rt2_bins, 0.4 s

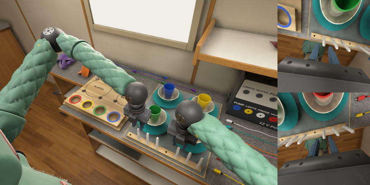R 503 -304 139, 0 0 -100, 0 -100 0, 30. L 502 -105 139, 0 0 -100, 0 -100 0, 30. Base. Camera 137 -334 765, 62 37 -69, 49 -87 -3

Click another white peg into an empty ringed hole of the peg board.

0 129 127 92 128 128 128 204 128 127 92 128 127 128 197 128 128 128
